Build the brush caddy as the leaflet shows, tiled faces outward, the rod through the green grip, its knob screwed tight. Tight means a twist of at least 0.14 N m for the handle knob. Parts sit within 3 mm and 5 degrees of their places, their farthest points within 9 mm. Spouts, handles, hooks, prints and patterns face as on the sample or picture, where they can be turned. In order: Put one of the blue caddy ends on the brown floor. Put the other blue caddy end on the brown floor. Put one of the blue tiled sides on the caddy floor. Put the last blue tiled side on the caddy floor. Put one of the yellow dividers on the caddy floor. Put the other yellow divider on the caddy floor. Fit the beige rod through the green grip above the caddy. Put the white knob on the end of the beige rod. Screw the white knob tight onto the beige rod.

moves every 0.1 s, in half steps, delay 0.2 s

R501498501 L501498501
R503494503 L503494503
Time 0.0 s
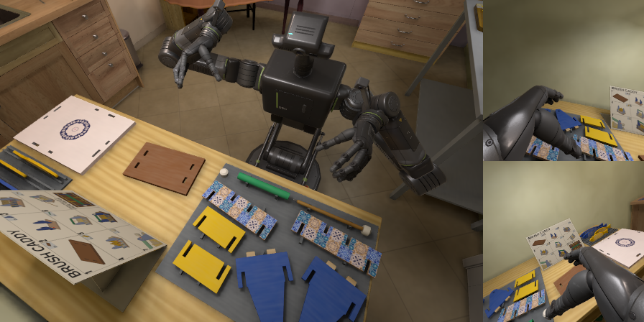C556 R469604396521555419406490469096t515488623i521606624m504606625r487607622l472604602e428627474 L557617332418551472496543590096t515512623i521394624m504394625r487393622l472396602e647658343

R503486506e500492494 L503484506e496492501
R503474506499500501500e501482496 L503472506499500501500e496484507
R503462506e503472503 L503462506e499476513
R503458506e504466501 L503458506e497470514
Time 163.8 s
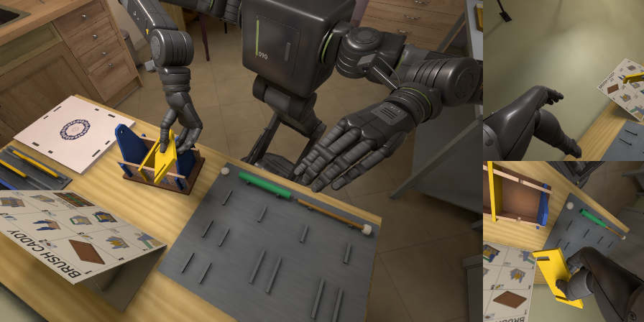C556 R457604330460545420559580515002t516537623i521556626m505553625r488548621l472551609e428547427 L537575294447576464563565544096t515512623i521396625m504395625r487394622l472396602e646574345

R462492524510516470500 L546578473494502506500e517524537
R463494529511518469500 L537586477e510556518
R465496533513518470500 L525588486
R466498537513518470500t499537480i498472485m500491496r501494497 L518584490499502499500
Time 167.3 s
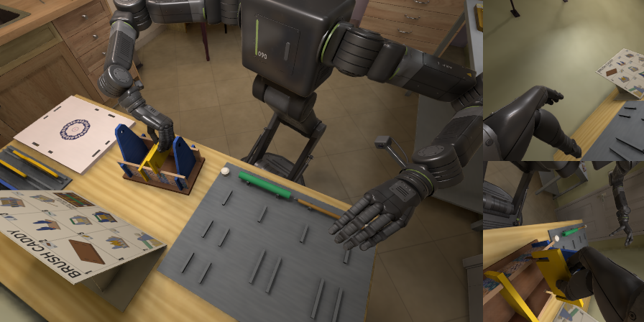C556 R438640361493589456600506496002t516537623i521556626m504553625r488549621l472551609e412579454 L554609284441571461559571539096t515512623i521396625m504395625r487394622l472396602e654593363

R496500501
R496502501501500499500
R499506501
R500508500
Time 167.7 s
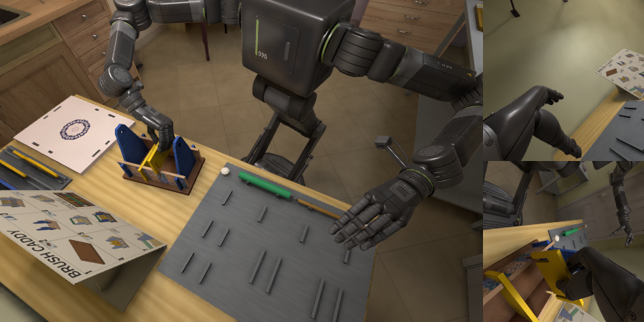C556 R438641361493589456600506496003t515536624i521555626m504553625r487549621l472551609e412579454 L554609284441571461559571539096t515512623i521396625m504395625r487394622l472396602e654593363

R499510501
R499510501
R499510501
R499510501
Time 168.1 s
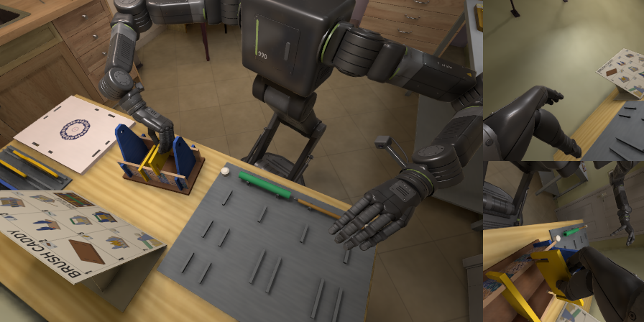C556 R438643361494590456600505496003t515536624i521555626m504553625r487549621l472551609e412580454 L554609284441571461559571539096t515512623i521396625m504395625r487394622l472396602e654593363

R499510501
R499512501
R499512501
R499512501
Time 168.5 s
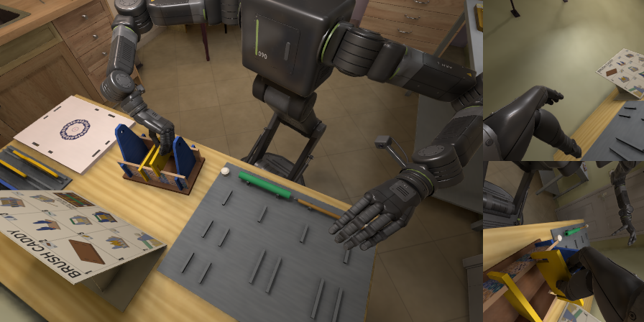C556 R438645361494590456600505496003t515536624i521555625m504553625r487549621l472551609e412581454 L554609284441570461559571539096t515512623i521396625m504395625r487394622l472396602e654593363

R499510501e500498497
R499510501
R499510501
R499510501
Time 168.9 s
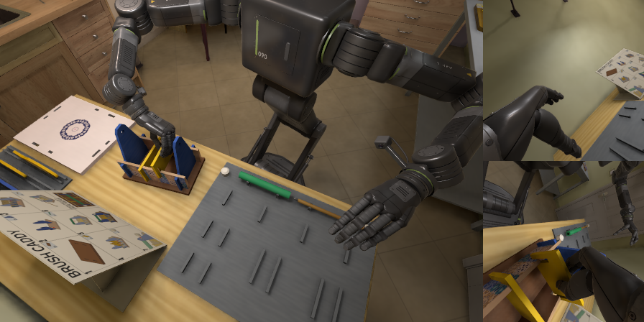C556 R438647361494590456600505496003t515536624i521555625m504553625r487549621l472551609e413582453 L554609284441571461559571539096t515512623i521396625m504395625r487394622l472396602e654593363

R499510501
R499510501
R499512501
R499512501
